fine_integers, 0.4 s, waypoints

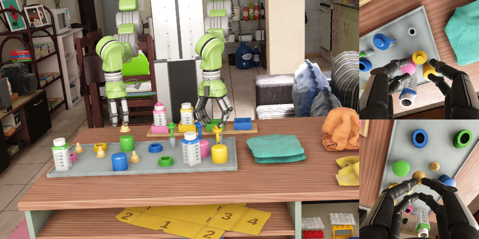R 623 -205 134, 1 0 -100, 94 35 1, 6, tips 19 -10 146, 18 12 147, -18 4 146, -18 -8 147. L 648 123 120, 0 0 -100, 46 89 0, 41, tips 18 29 146, 18 -28 146, -18 -28 146, -18 28 146. Base. Camera 2099 88 594, -95 -5 -30, -3 100 -8
62297,-20489,13417,17786,25738,108,600,1876,-996,14648,1842,1204,14668,-1842,379,14624,-1842,-767,14652,64785,12267,12019,7395,30516,-20,4103,1842,2865,14642,1842,-2838,14625,-1842,-2781,14636,-1842,2783,14636,0,0,0

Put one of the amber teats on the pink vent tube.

52428,-16658,17307,17928,25785,-25,0,1876,4,14149,1842,-296,14068,-1842,-1021,13924,-1842,633,13952,64849,12340,12018,7392,30507,-11,4124,1842,2844,14630,1842,-2870,14632,-1842,-2821,14622,-1842,2820,14622,-61,59,2
